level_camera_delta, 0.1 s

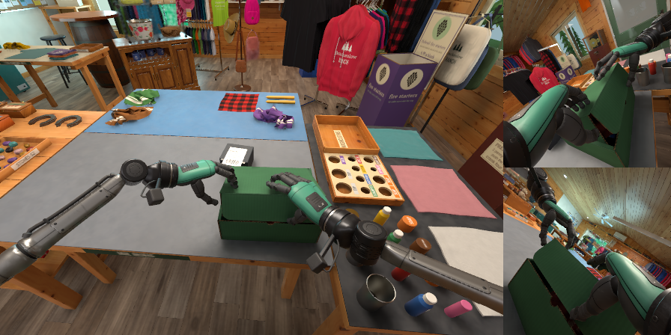R 76 440 352, -39 75 53, -45 -66 60, 96, tips 16 -9 123, 21 104 125, 4 107 126, -13 107 122, -28 104 102. L -77 432 377, 49 87 4, -73 43 -53, 53, tips 15 -13 124, 21 -82 125, 4 -80 125, -13 -81 122, -28 -83 110. Base. Head 6 40. Camera 616, 0 67 74, 100 0 0

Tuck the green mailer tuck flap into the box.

R499503503495503497500t500501501i500502500m500500500r500499500l500500500 L500500500500500500484t500488500i500500500m500512500r500512500l500511500 B500500500
